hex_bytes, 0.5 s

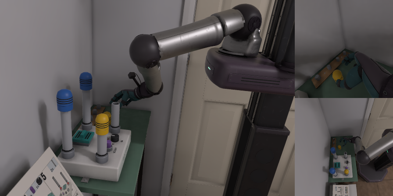R -123 487 1062, -67 72 -20, -29 0 96, 57, tips 15 11 124, 24 83 126, 6 83 125, -10 40 66, -21 39 59. Base. Camera 584, 3 38 93, 100 -8 0

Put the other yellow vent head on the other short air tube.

78F7F69C77DA800800679800800800800800800800800800800800800800800800800800800
